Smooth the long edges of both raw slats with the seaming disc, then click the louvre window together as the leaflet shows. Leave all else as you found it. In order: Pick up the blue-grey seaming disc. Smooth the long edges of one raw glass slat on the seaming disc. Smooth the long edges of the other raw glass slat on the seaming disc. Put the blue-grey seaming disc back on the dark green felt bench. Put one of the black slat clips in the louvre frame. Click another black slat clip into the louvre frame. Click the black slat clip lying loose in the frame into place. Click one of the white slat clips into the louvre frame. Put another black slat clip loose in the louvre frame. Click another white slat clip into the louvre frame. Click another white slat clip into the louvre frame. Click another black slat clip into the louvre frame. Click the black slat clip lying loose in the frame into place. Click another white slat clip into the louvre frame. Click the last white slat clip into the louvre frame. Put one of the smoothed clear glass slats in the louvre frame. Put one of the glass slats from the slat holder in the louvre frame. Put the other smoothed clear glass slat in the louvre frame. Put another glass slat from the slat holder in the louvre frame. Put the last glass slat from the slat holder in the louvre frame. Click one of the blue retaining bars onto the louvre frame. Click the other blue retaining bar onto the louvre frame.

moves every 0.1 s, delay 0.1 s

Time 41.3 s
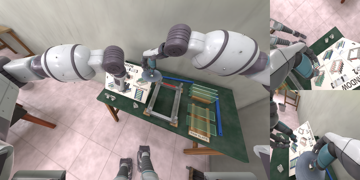C555 R516599355500600499451500587031t521532653i533581654m509586655e639561299 L482613346536563569529422556025t521465653i534419654m509419654e365564307 E500554

B432478444
B431478444
B432479444
B434480445
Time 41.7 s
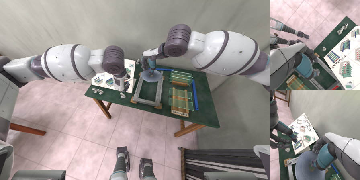C555 R516599355500600500451500587031t521532653i533581654m509586655e641561293 L482613346536563569529422556025t521465653i534419654m509419654e368564307 E500554

B438481449
B444482454
B451483459
B459486466
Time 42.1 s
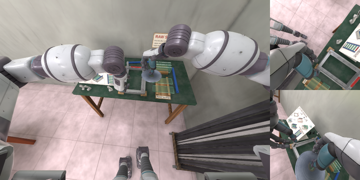C555 R516599355500600500451500587031t521532653i533581654m509586655e639562300 L482613347536563569529422555025t521465653i534419654m509419654e366564309 E500554

B469489473
B479492482
B489496490
hold
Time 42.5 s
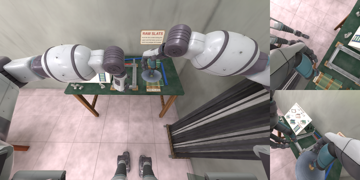C554 R516599355499600500451500587031t521532653i533581654m509586655e639562300 L482613347536563569529422555025t521465653i534419654m509419654e366564309 E500554

hold
hold
hold
hold
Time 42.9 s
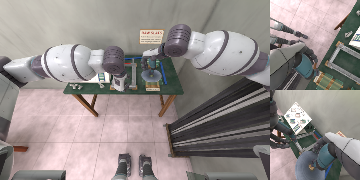C555 R516599355500600500451500587031t521532653i533581654m509586655e639561299 L483613346536563569529422556025t521465653i534419654m509419654e366564307 E500554

hold
hold
hold
hold
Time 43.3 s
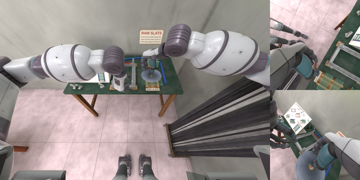C555 R516599355500600500451500587031t521532653i533581654m509586655e639562300 L482613347536563569529422556025t521465653i534419654m509419654e366564308 E500554

hold
R497510507496498505500
R493521514491495510500
R492528519488494512500
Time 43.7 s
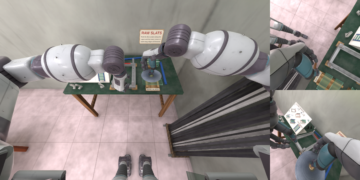C555 R515602357496600496450501586031t521532653i533581654m509586655e639564299 L483613347536563569529422556025t521465653i534419654m509419654e366564308 E500554

R492527520488494512500
R492527519489494512500
R491527518489494512500
R491526517488495512500
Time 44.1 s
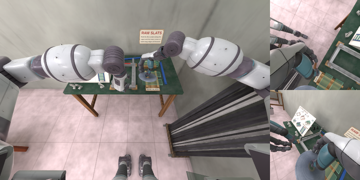C555 R511613363482596478441507581031t521532653i533581654m509586655e637571299 L482613346536563569529422556025t521465653i534419654m509419654e366564308 E500554

R491526518487495511500 L503499499
R491528519487495511500 L520495494
R491527518488495510500e481520510 L538491491
R495518512493497507500e488512507 L547497498
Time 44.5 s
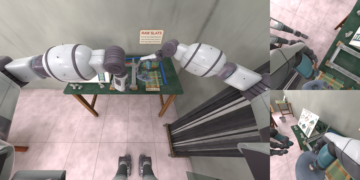C555 R507623370470586459434512574031t521532653i533581654m509586655e630580303 L488612345536563569529422556025t522465653i534419654m509419654e373564314 E500554

L543506508500500501500
R501500500 L526508508
L510503503
hold
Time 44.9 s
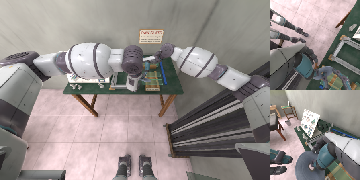C555 R505626371467583455432512572031t521532653i533581654m509586655e628581303 L501613347535563569530422556025t522465653i534419654m509419654e384566321 E500554

L497500499
hold
hold
R502500501 L502500501
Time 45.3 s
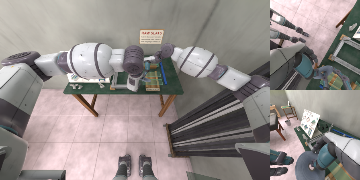C555 R506626371467583456432512573031t521532653i533581654m509586655e629581303 L501613347535563569529422556025t522465653i534419654m509419654e385566321 E500554

R502500501
hold
hold
hold
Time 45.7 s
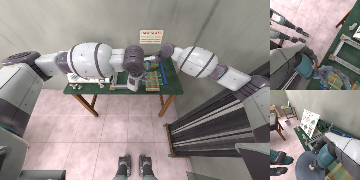C555 R506626371467583456432512573031t521532653i533581654m509586655e629581303 L501613347535563569529422556025t522465653i534419654m509419654e385566321 E500554

hold
L505506508500499499500
L510511515
L511513517
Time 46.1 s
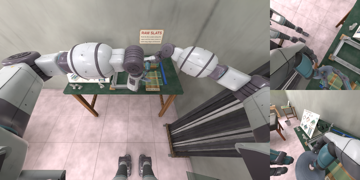C555 R506626371467583456432512573031t521532653i533581654m509586655e629581303 L503614349535563569528422556025t522465653i534419654m509419654e386568322 E500554

L509511515
L507511513
L506511512
L506510511
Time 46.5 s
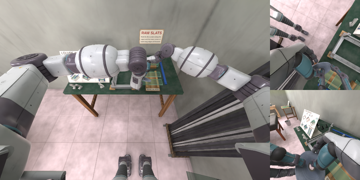C555 R506626371467583456432512573031t521532653i533581654m509586655e628581303 L506619355535563569528422556025t522465653i534419654m509419654e389570323 E500554

L506509510
L504506506
hold
hold
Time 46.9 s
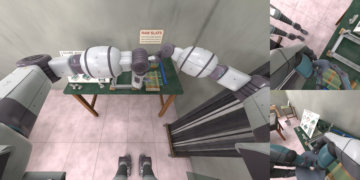C555 R506626371467583456432512573031t520533653i533581654m509586655e628581303 L508622358535563569528422556025t522464653i534419654m509419654e391571323 E500554

Lm500501500
Lt500497500i500504500m500504500
L500501501
Li500504500m500504500
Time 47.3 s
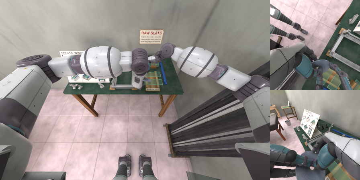C555 R506626371467583456432512572031t520533653i533581654m509586655e629581303 L508622358535562570528422556021t522463653i534421654m509421654e391571323 E500554

Lt500497500i500504500m500504500
Li500504500m500504500
Lt500497500i500504500m500504500
Lt500497500i500504500m500504500
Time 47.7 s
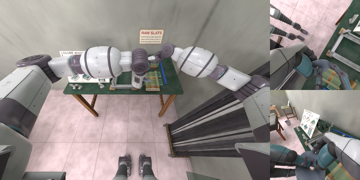C555 R506626371467583456432512573031t520533653i533581654m509586655e628581303 L508622359535562570528422556014t522460653i534426654m509425654e391571323 E500554

Lt499497500i500504500m500504500
Lt499497500i500504500m500504500
Lt500497500i500505500m500504500
Lt500496500i500505500m500499500
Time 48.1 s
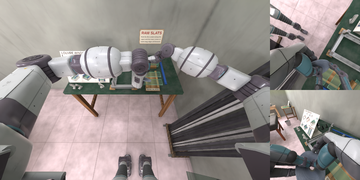C555 R506626371467583456432512573031t520533653i533581654m509586655e628581303 L508622359535563570528422556005t521457653i534431655m509430654e391571323 E500554

Lt500496500i500499500
Lt500501500i500501500m500501500
Lt501493498i499506498m500505498
Lt502485494i498511496m500509496
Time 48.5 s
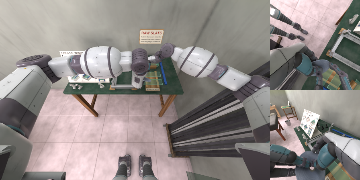C555 R506626371467583456432512573031t520533653i533581654m509586655e628581303 L508622359535563569528422556002t522454653i534433655m509431654e391571323 E500554

Lt502478492i497513495m499511495
hold
hold
Lt501486495i497509497m500506497
Li498508497
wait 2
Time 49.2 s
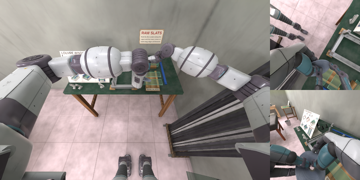C555 R506626371467583456432512573031t521533653i533581654m509586655e628581303 L508622359535563569528422556000t522453652i534434655m509433654e391571323 E500554

hold
Rt503521494i499493498m500488496
Rt502510497i500500499m500495497
Rt501497500i500507500m500502499 Lt501487496
Rt501492501i500510501m500505500
Rt501490501i500510501m500505500
Rt501490501i500505500m500503500 Lt501486495
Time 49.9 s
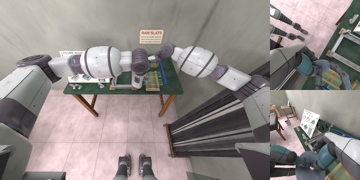C555 R506626371467583456432512572043t521528653i533591655m509591655e628581303 L508622359535563569528422556000t522453653i534434655m509433654e391571323 E500554

Rt501493500i500501500
hold
hold
hold
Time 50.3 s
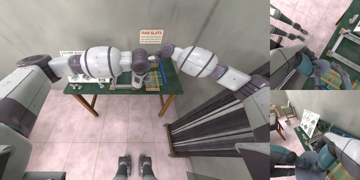C555 R506626371467583455432512572049t521522653i533592655m509591654e628581303 L508622359535563569528422556000t522452652i534434655m509433654e391571323 E500554

R503492504t502499500
R509476512 Lt502484494i497510496m499508496
R517476519502503498500t502495500i500504500m500505500 Lt502486495i497509496m499507497
R524497521505508495500t500493500i500507500m500508500 Lt501488496i498508497m499506497
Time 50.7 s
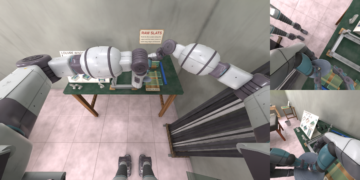C555 R508620375467584456432512573050t522522653i533592655m509592654e629579304 L508622359535563570528422556000t522452652i534434655m509433654e391571323 E500554

R526521518507512493500t499492500i500510500m500510500
R525530515509514492500t499492500i500511500m500510500
R522532512509515491500t499491500i500511500m500511500 L501507495501499500500
R521533512509515491500t500490500i500510500m500510500e509500489 L501522487501497499500
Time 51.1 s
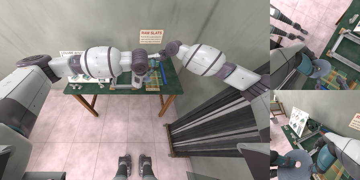C555 R518628383470590470447510584072t521512653i533604655m509604654e633577301 L508622359535563570528422556000t521452652i534434655m509432654e391571323 E500554

R519534511508515491500m500507500 L502535481501495499500t502487496m499507497
R520534512508515490500 L502538479502495500500t502488496
R520535512507514489500 L502539479502495500500
R520535512507514489500 L502539479502495499500
